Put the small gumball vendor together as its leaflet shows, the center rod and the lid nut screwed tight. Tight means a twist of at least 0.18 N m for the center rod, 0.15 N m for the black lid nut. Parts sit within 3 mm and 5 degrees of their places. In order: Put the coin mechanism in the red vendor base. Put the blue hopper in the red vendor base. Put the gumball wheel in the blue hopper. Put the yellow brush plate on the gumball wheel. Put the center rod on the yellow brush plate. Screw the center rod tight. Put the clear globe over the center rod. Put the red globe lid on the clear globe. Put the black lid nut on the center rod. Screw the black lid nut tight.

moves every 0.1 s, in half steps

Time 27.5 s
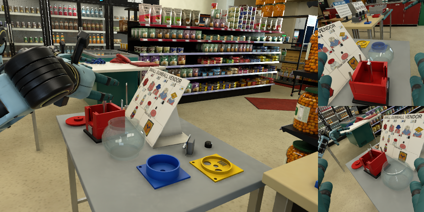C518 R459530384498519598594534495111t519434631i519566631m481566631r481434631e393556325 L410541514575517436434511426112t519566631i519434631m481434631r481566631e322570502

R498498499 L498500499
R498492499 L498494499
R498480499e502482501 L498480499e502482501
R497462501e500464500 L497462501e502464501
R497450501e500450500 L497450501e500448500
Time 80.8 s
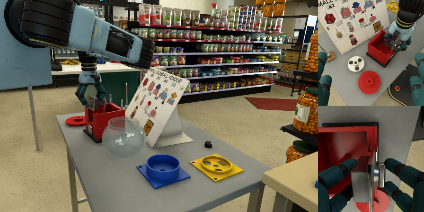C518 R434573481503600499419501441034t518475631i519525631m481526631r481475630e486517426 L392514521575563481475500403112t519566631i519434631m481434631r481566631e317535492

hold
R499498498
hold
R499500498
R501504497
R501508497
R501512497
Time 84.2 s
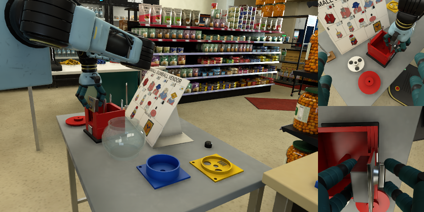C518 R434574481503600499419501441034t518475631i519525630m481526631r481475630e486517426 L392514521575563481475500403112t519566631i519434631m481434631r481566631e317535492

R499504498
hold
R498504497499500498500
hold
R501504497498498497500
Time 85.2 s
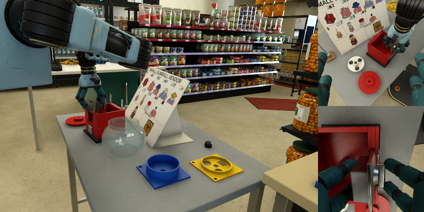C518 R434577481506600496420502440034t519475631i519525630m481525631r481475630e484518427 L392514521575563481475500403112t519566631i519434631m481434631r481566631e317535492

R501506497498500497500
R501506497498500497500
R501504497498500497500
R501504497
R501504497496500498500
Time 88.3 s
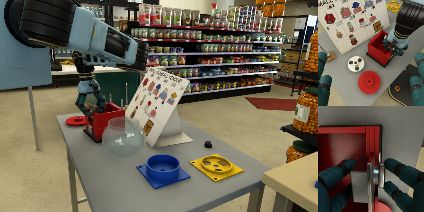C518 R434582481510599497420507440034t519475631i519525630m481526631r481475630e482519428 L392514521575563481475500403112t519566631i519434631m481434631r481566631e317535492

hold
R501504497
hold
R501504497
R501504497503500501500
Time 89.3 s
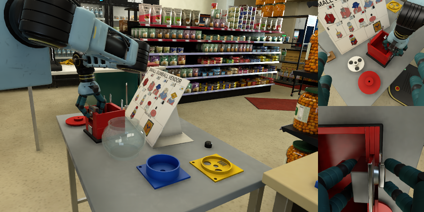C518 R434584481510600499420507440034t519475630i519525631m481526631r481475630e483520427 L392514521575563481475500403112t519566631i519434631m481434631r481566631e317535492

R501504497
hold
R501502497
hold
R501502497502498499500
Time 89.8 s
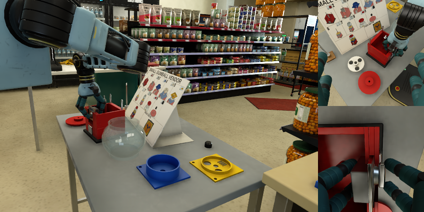C518 R434585481509600500420507441034t519475630i519525630m481526631r481475630e483520427 L392514521575563481475500403112t519566631i519434631m481434631r481566631e317535492

R502502499
R502502499
R501502497
R501502497
R501504497499502498500
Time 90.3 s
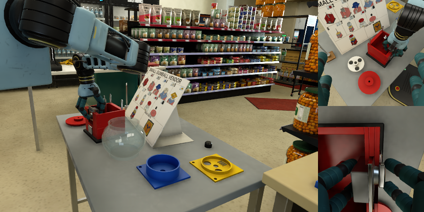C518 R434585481510600501420508440034t519475630i519525631m481526631r481475630e483521427 L392514521575563481475500403112t519566631i519434631m481434631r481566631e317535492

hold
R501504497
R501502497502502499500
R501504497
hold
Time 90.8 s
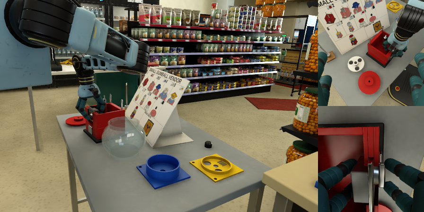C518 R435586481511599501420509441034t519475630i519525630m481526631r481475630e483521427 L392514521575563481475500403112t519566631i519434631m481434631r481566631e317535492

R502502499
R502502499502498499500
R501502497
R501504497
R501502497502498499500
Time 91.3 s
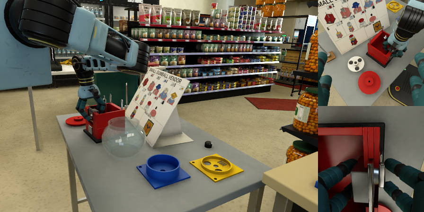C518 R435587481511599502420510441034t519475630i519525631m481526631r481475630e483521427 L392514521575563481475500403112t519566631i519434631m481434631r481566631e317535492

R501502497
R501502497
hold
hold
hold
R502480499
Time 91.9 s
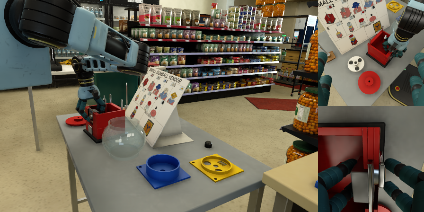C518 R435588481511599503421510440034t519475630i519525631m481526631r481475630e483521426 L392514521575563481475500403112t519566631i519434631m481434631r481566631e317535492

R502462499
R502446499
R501440497
R501438497
R501440497
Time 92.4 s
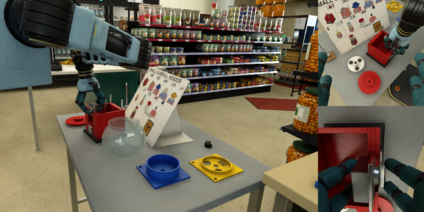C518 R435579481511599503421510440034t519475630i519526630m481526631r481475631e485518427 L392514521575563481475500403112t519566631i519434631m481434631r481566631e317535492

R501456497
hold
hold
R501496497
hold
hold
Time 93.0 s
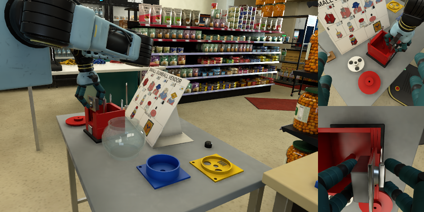C518 R435573481511599502421510440034t519475630i519525630m481526631r481475631e485515427 L392514521575563481475500403112t519566631i519434631m481434631r481566631e317535492

R499498498495500511500
R500496500494500519500
R500496500494502519500
hold
R501498497
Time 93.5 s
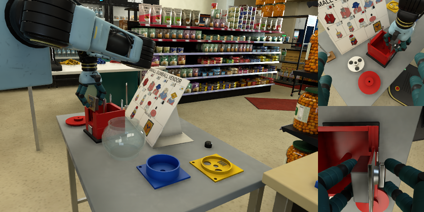C518 R435573481502600499420501440034t519475630i519525630m481526631r481475631e486517426 L392514521575563481475500403112t519566631i519434631m481434631r481566631e317535492

hold
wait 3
Rt500516496
R501500494
hold
hold
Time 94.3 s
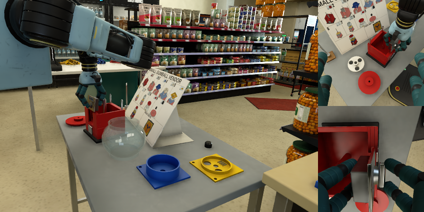C518 R435573481502600499420501440034t519475631i519525630m481526631r481475631e487517426 L392514521575563481475500403112t519566631i519434631m481434631r481566631e317535492

R501498497
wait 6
R501502497
R501506497
R501510497
R501512497
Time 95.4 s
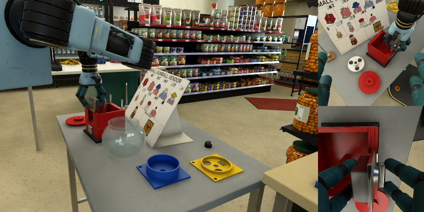C518 R435574481502600499420501440034t519475631i519525630m481525631r481475631e487517426 L392514521575563481475500403112t519566631i519434631m481434631r481566631e317535492

R498514497
R498514497
R498512497
R499512496
R499512496
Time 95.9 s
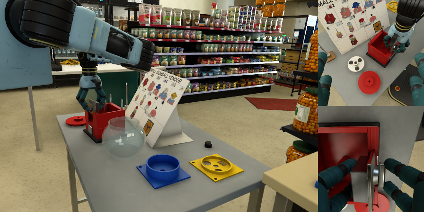C518 R435578481502600499420501441034t519475631i519525630m481525631r481475631e486519425 L392514521575563481475500403112t519566631i519434631m481434631r481566631e317535492

R499514496
R501514497
R499514498
R499514498
R501514497
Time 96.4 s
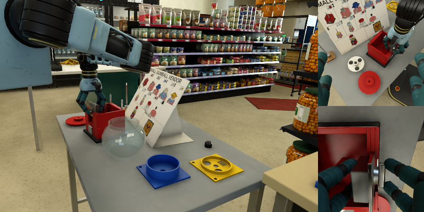C518 R435580481502600499420501440034t519475631i519525630m481525631r481475631e486520425 L392514521575563481475500403112t519566631i519434631m481434631r481566631e317535492

R501516497
R501516497
R501494497
hold
hold
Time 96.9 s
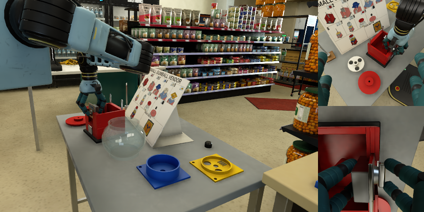C518 R435582481502600499420502440034t519475631i519525630m481525631r481475631e486520425 L392514521575563481475500403112t519566631i519434631m481434631r481566631e317535492

hold
hold
hold
R501496497
R501500497
R501504497
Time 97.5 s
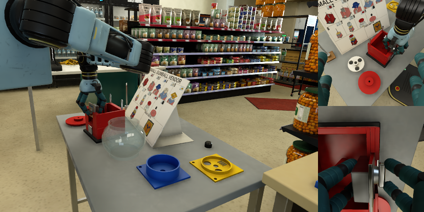C518 R435581481503600499420501440034t519475631i519525630m481525631r481475631e486520425 L392514521575563481475500403112t519566631i519434631m481434631r481566631e317535492

R501506497
R501508497
R501508497
R501504497
hold
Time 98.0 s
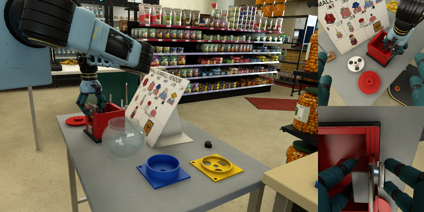C518 R435582481502600500420502440034t519475631i519525630m481525631r481475631e486520425 L392514521575563481475500403112t519566631i519434631m481434631r481566631e317535492

R501498497
hold
hold
R501500497
R501502497
R501504497
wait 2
R499500498
R502498499
R503498498
R503500498
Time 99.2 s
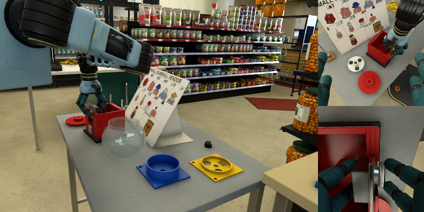C518 R435582481502600499420502440034t519475631i519525630m481526631r481475631e486521425 L392514521575563481475500403112t519566631i519434631m481434631r481566631e317535492

R502502496
R502504496
hold
R502506496501500502500
R501506497504500502500
R501506497505500504500
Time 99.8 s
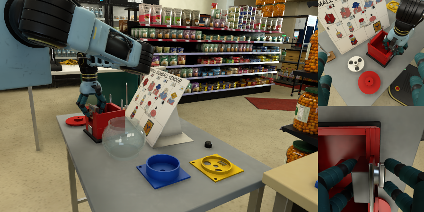C518 R435583480502600500420502441034t519475631i519525630m481526631r481475631e486521425 L392514521575563481475500403112t519566631i519434631m481434631r481566631e317535492

R501504497507500503500
R501504497507500503500
R501504497
R501504497504500502500
R501504497504500502500
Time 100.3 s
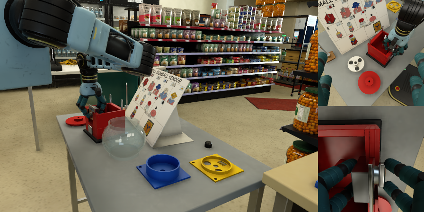C518 R435584480501600504420504441034t519475631i519525630m481526631r481475631e487522423 L392514521575563481475500403112t519566631i519434631m481434631r481566631e317535492

hold
R499502498502502503500t500516495i499474490m499474490r499525491
R499502498
R499502498
R501502497499500503500
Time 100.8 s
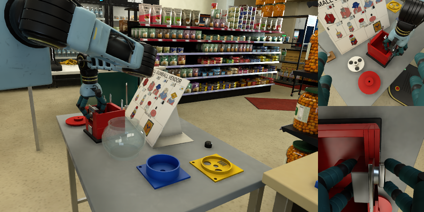C518 R435585480500600506419503441034t519475631i519525630m481526631r481475631e488522423 L392514521575563481475500403112t519566631i519434631m481434631r481566631e317535492

R501504497501500504500
R501504497501498504500
hold
R501504497501498502500
R499504498501496502500
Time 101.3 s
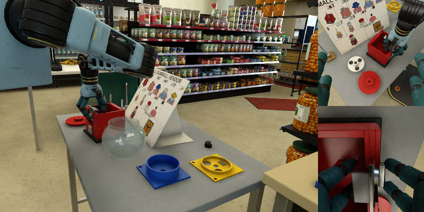C518 R435585480499600506420503440034t519475630i519525630m481526631r481475631e488523422 L392514521575563481475500403112t519566631i519434631m481434631r481566631e317535492

R499504498502496499500
R499504498
R499504498502500499500
R499504498500504500500
R501504497500506500500
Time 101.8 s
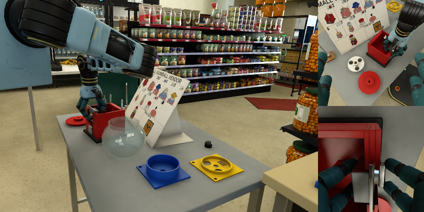C518 R434586480500600507420504440034t519475630i519526630m481526631r481475631e488523422 L392514521575563481475500403112t519566631i519434631m481434631r481566631e317535492

R501502497501508502500
R501502497499506503500
R501502497
R501504497
R499506498498496501500
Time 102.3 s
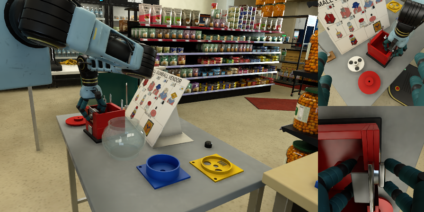C518 R434587480500600506419504442034t519475630i519525630m481526631r481476631e488523422 L392514521575563481475500403112t519566631i519434631m481434631r481566631e317535492

R499506498499492498500
R499504498498488497500
R499502498499486496500
R499502498
R501502497500496500500
